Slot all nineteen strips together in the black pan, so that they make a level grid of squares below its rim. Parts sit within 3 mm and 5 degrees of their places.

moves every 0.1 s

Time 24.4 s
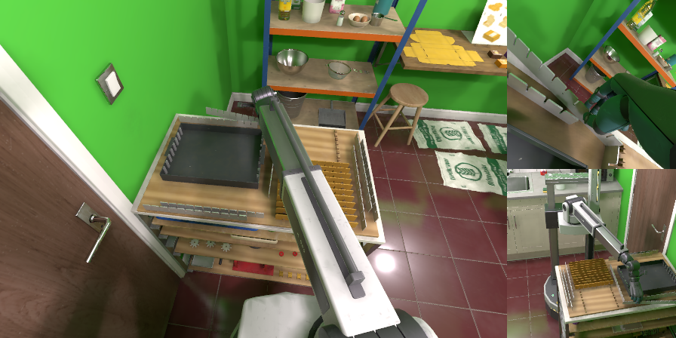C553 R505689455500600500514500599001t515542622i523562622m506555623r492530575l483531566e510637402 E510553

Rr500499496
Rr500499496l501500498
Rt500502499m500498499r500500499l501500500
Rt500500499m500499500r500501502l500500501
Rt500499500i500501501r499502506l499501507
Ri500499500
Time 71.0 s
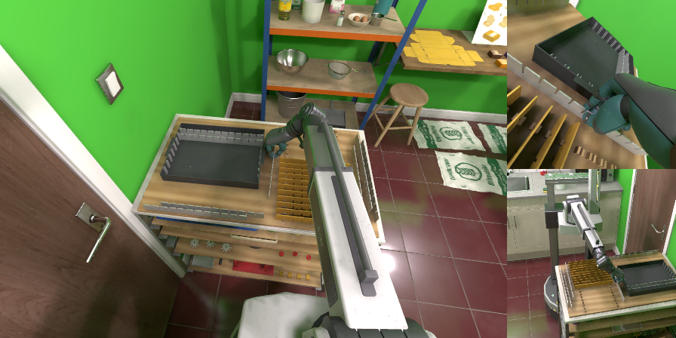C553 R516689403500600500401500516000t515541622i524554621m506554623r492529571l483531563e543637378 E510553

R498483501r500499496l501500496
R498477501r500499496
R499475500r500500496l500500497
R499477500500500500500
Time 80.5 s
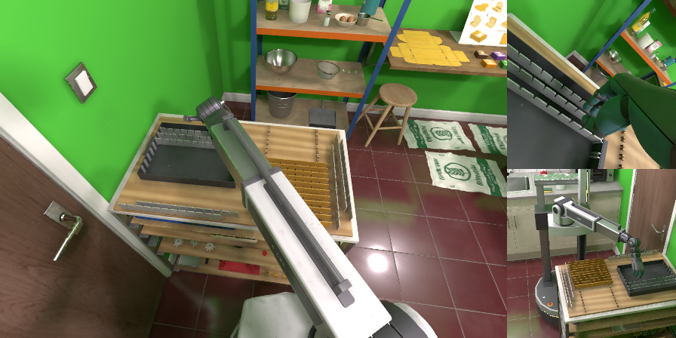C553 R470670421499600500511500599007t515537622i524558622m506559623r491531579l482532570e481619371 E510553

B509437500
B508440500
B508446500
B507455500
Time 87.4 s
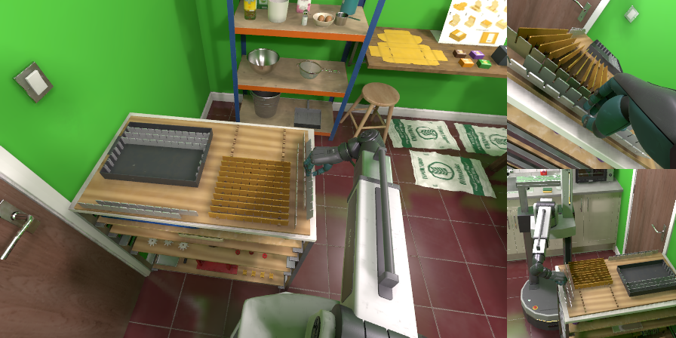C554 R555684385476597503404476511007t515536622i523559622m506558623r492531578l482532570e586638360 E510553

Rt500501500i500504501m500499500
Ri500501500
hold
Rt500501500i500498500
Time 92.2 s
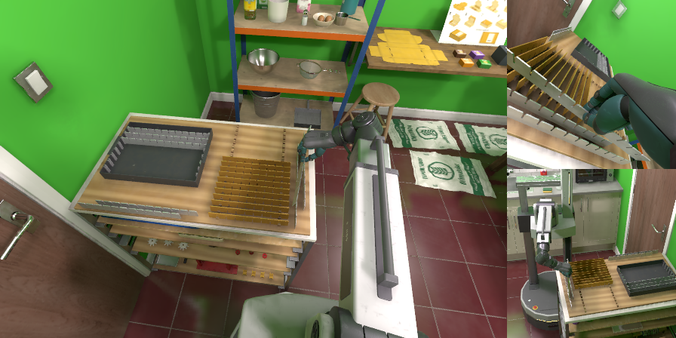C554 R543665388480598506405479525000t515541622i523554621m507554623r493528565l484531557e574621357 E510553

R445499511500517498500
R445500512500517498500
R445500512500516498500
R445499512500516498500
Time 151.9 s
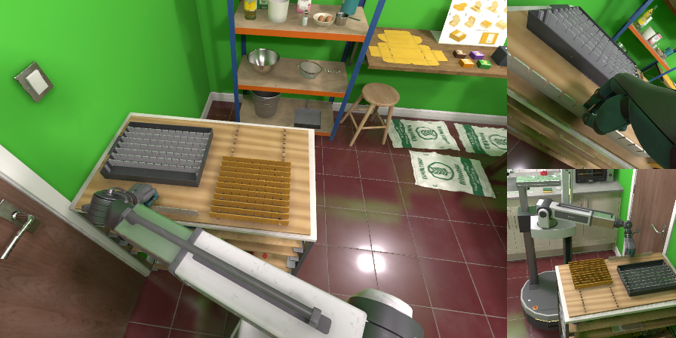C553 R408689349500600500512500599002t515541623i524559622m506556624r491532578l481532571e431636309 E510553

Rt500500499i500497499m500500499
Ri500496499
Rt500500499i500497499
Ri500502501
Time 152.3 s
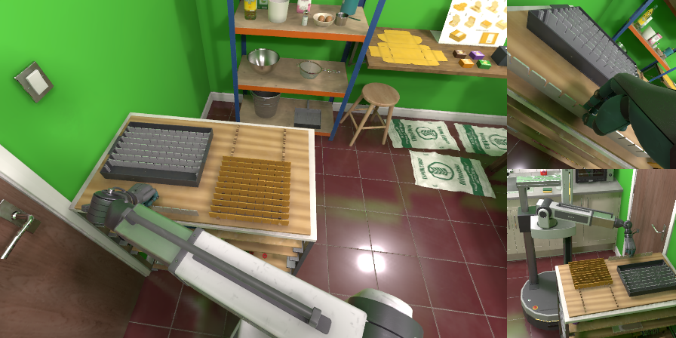C553 R408689349500600500512500599001t515540622i524555621m506556623r491532578l481532571e431637309 E510553

Rt500504499i500501500m500498499r500499499l501500500
Rt501505498m500497499r500499496l501500497
Ri500499500l502499497
Rr500499496l502499496
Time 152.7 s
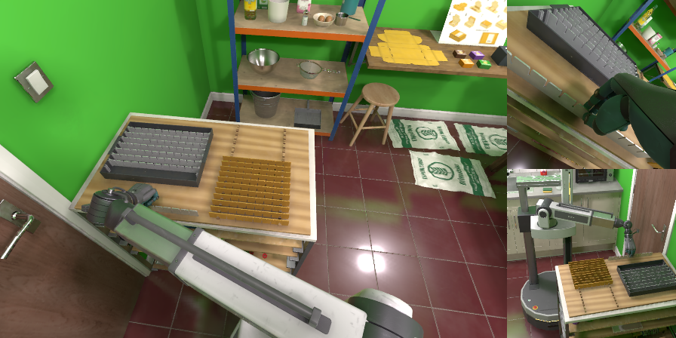C553 R408689349500600500512500599000t515541622i524557622m507556623r491531576l482532568e431637309 E510553

Rt500503499r500499496l501500497
Rr500499496
Rr500499496l501500498
Rt500505498i499498499m499496498
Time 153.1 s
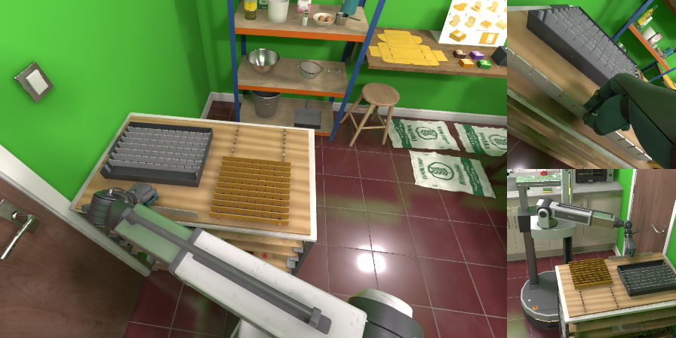C553 R408689349500600500512500599000t515541622i524556622m507555623r492530572l483531564e431637309 E510553

R501497501500499500500t501510496i499495499m499494497r500500496l501500498
R501495501500498500500t501514494i499494498m499492496r500499496l501500497
R501493500r500499496l501500497
R501490500500499500500i499494498m500493497r500499496l501500497
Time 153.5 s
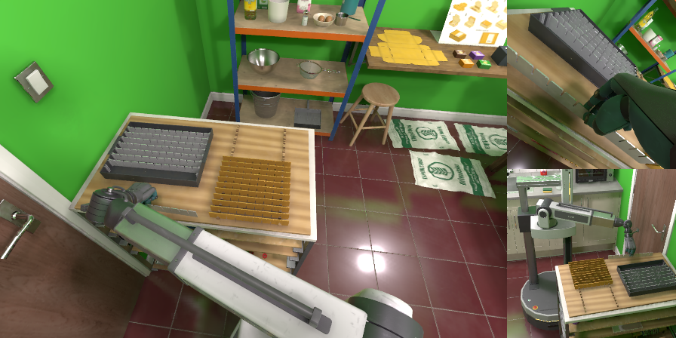C553 R408687348500600500510500599000t515542621i524555621m506554622r492529568l483531561e432635309 E510553

R501483501500499500500r500500496l501500497
R501477501r500500496
R501476501l501500498
R502479501
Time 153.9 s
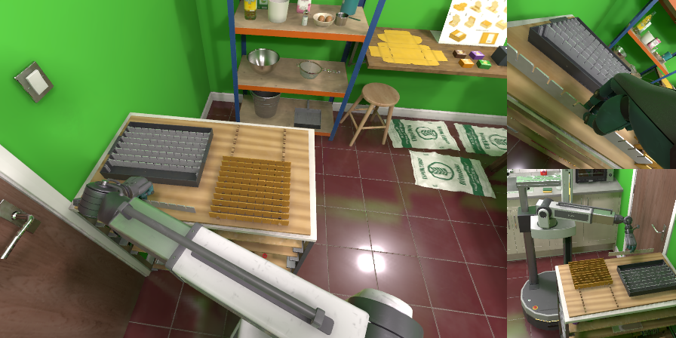C553 R408678348500600500510500600000t515542621i524555621m507554622r492529565l483531557e432628309 E510553

R501488501
R501495501
hold
hold
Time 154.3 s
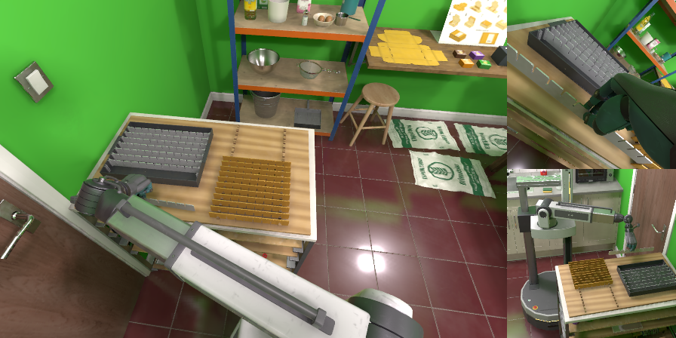C553 R408676349500600500510500600000t515542621i524555621m507554622r492529564l483531557e432626309 E510553

R501490504
R500481511
R498482527501499499500
R496489543501498498500
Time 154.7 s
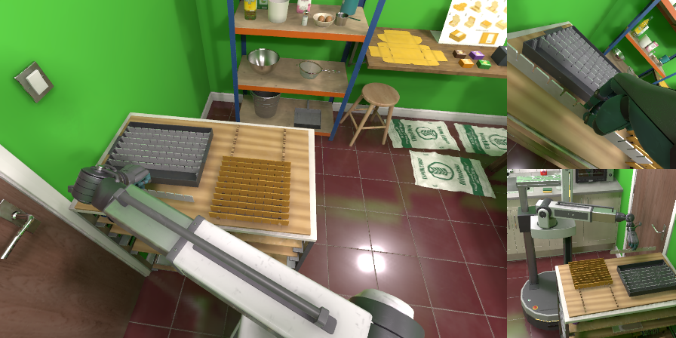C553 R407671356501600501509499600000t515542621i524555621m507554622r492529564l483531557e431622313 E510553

R495495553502497498500
R494498556502497498500
R494500554503498498500
R495502549503498498500
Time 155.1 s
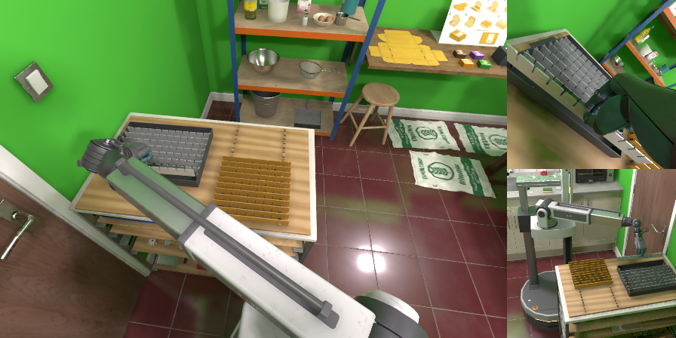C553 R405670378505600504505496600000t515542621i524555621m507554622r492529564l483531557e426621332 E510553

R498508533
R500513517
R501510506
hold
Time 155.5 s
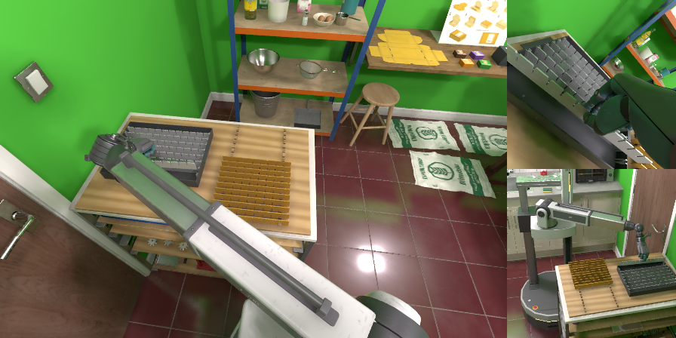C553 R404674385505600505504495600000t515542621i524555621m507554622r492529564l483531557e425625339 E510553

hold
hold
R501501500
R501503500501500500500
R501505500
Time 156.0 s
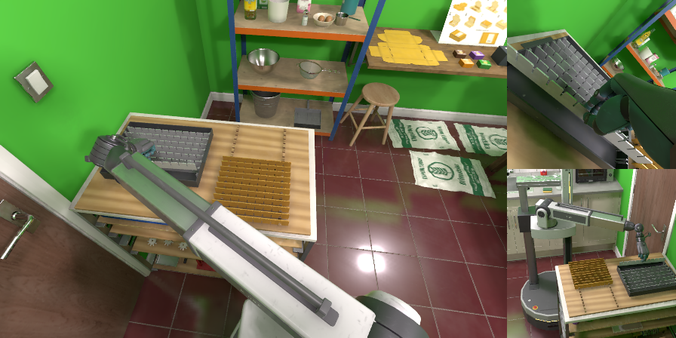C553 R404675385505600506504494600000t515542621i524555621m507554622r492529564l483531557e425626339 E510553

R501506500
R501506501
R501505501
R500504501
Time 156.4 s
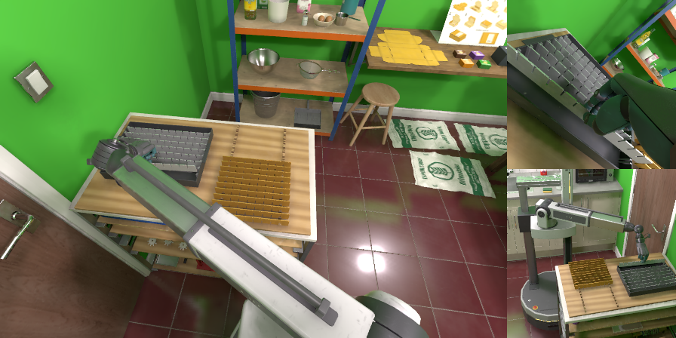C553 R404677384505600506504494600000t515542621i524555621m507554622r492529564l483531557e425628339 E510553

R500504501
R499503501
R500502501
R500502501
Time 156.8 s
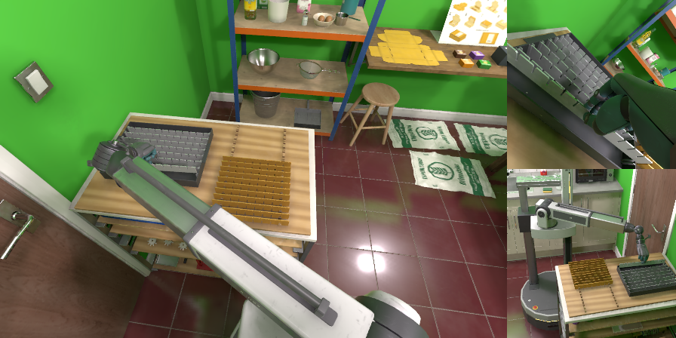C553 R403679385505600506504494600000t515542621i524555621m507554622r492529564l483531557e424630339 E510553

R501503501500499501500
R501503501500499502500
R502504501500500502500
R502505501500500503500
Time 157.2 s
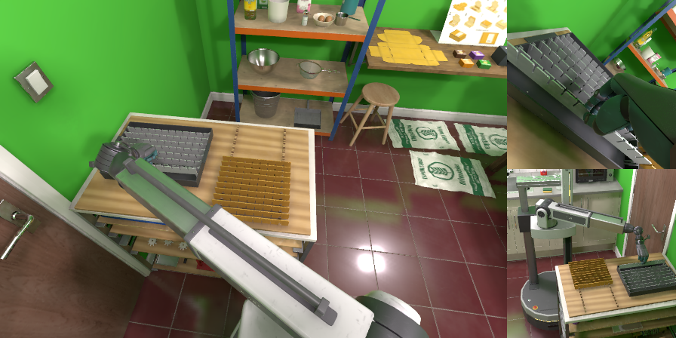C553 R403680385503600506504494600000t515542621i524555621m507554622r492529564l483531557e425631339 E510553

R502505500
R502503500t502512495r499500498
hold
hold
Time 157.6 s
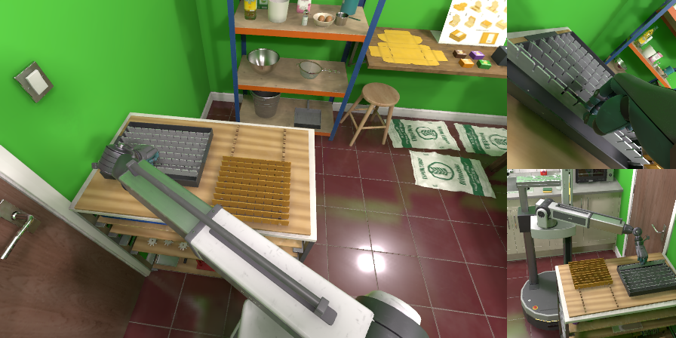C553 R404682385501600506504494600000t515542621i524555621m507554622r492528564l483531557e426632339 E510553

hold
R501504501
R501509501500500499500
R500511501
R500510501499500499500t501509497i499496499m499494498r500500499
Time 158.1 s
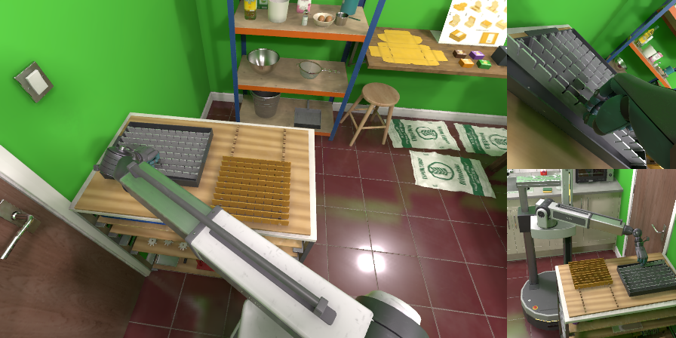C553 R404685385502600506504494600000t515542621i524555621m507554622r492528564l483531557e426635339 E510553

R500507501499500499500t501503499i500499500m500498499l501500500
R501503501t500499500i500501500m500501500r499500500l499500500
Rr499500500l500500501
Rt500499500i500501500m500501500r499500500l501500500
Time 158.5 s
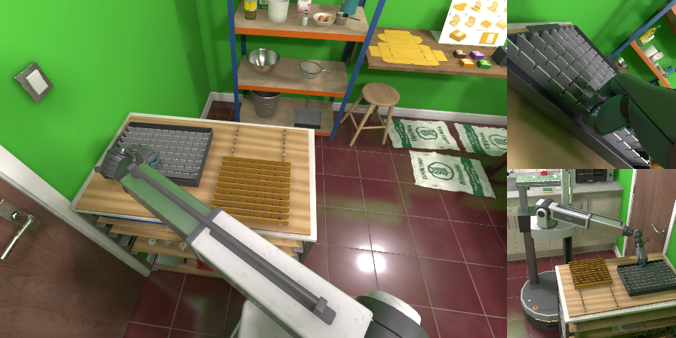C553 R404687385503600505504494600001t515540622i524556622m507555623r492528564l482530556e425636339 E510553

Ri500501500m500501499r501500500l501500500
Rt500499499i500501500
Rm500501500
Rt500499500m500502500r500500501l500500502
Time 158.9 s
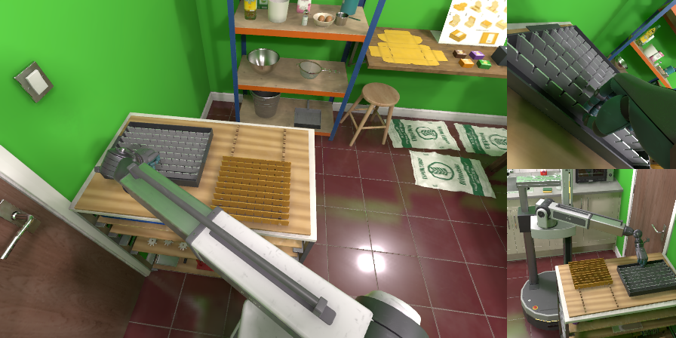C553 R404687385503600505504494600003t515539621i524557622m507556622r493528564l482530556e425636339 E510553

Rt500498501r499501506l501499505
Rm500502500l500501509
Ri500501500r499502510l500501506
Rt500499500l500502508
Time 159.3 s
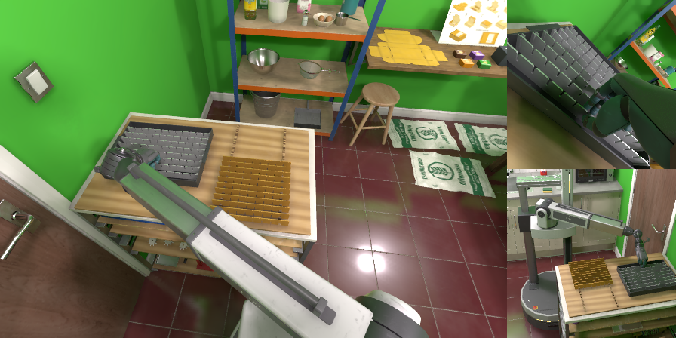C553 R404687385503600505504494600006t515537622i524558622m507559622r492529571l482531563e425636339 E510553

R501498501t500499500r499502506
R501489501l500501506
R503478501r500501502l500501502
R512471500l500501502
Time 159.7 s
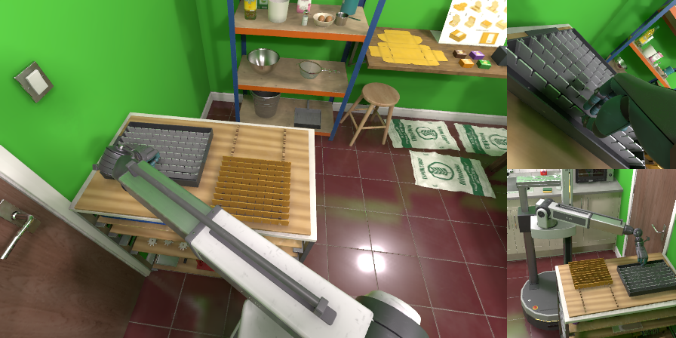C553 R404683385503600506504494600007t515536622i524558622m507559622r491532578l482532569e426633339 E510553

R524470499
R538480498
R550491497500501500500
R556498496
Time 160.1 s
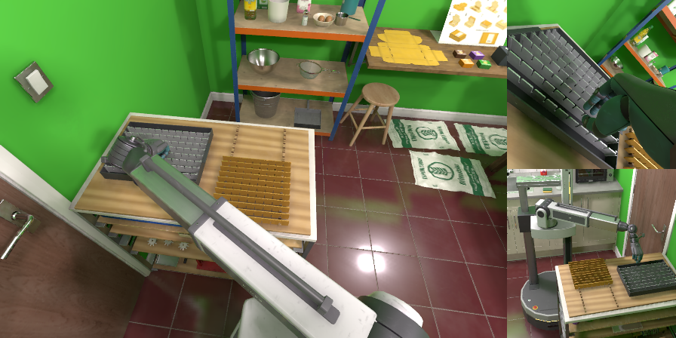C553 R418674384503600506504494600007t515536622i524558622m507559622r491532579l482532570e439625337 E510553

R557499496
R557500496500501500500
R557500496
R556500496
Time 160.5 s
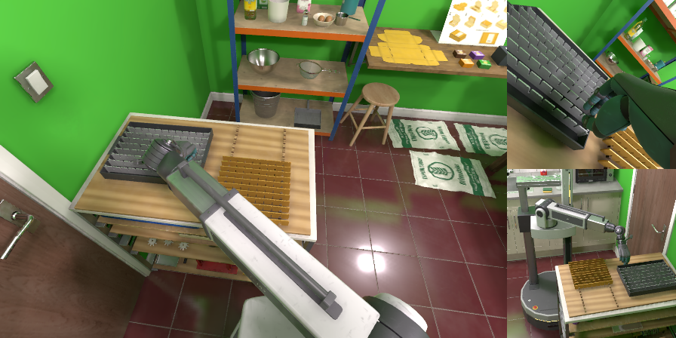C553 R441674382502600506505494600007t515536622i524558622m507559622r491532579l482532570e461625333 E510553

R556500497
R556500497500501500500
R557500496
R557500496
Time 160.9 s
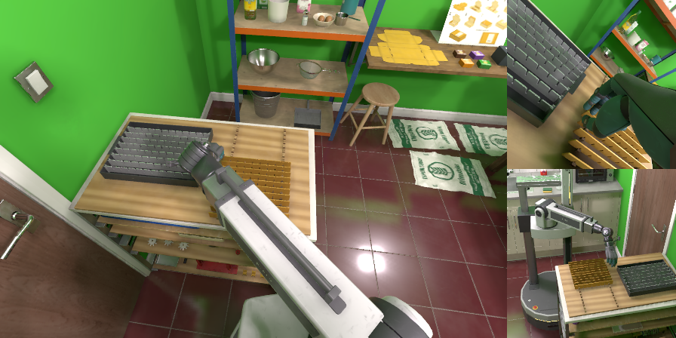C553 R465674380502600506506494600007t515536622i524558622m507559622r491532579l482532570e482625330 E510553

R555500499
R550500509500501500500
R544500519
R544500524
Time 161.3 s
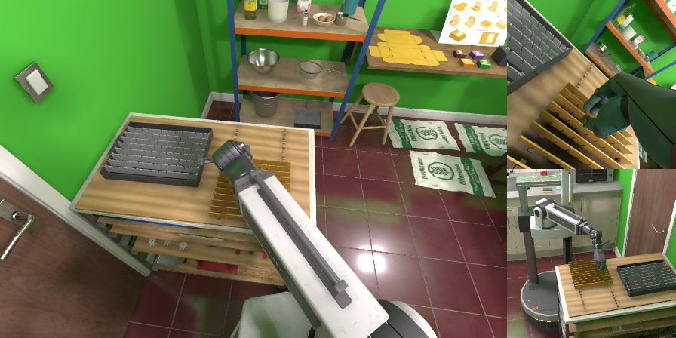C553 R485674383502600506506494600007t515536622i524558622m507559622r491532579l482532570e499625331 E510553

R546500524500501500500
R550500523
R551500521
R546500516
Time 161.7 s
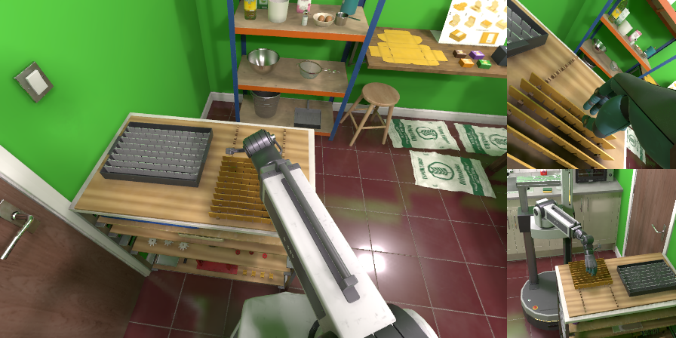C553 R505674392501600506507494600007t515536622i524558622m507559622r491532579l482532570e515625338 E510553

R537500512
R532500509
R531500509501501500500
R532500507
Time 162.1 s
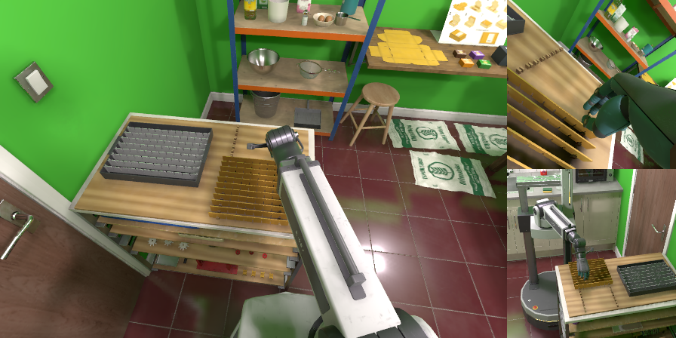C553 R519674397501600506507494600007t515536622i524558622m507559622r491532579l482532570e526626341 E510553

R534500506500501500500
R535500506
R534500506
R535500504
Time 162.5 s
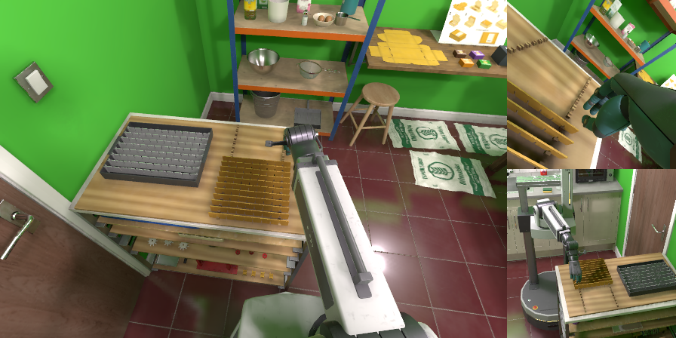C553 R533674399501600506508494599007t515536622i524558622m507559622r491532579l482532570e537626343 E510553

R536500502
R536500501
R536500501500501500500
R536500500
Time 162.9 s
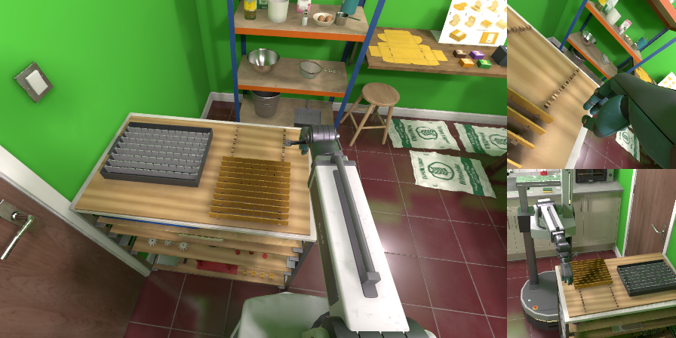C553 R548674400501600506509494599007t515536622i524558622m507559622r491532579l482532570e548626344 E510553

R536500499
R537500498
R537500497
R536500496
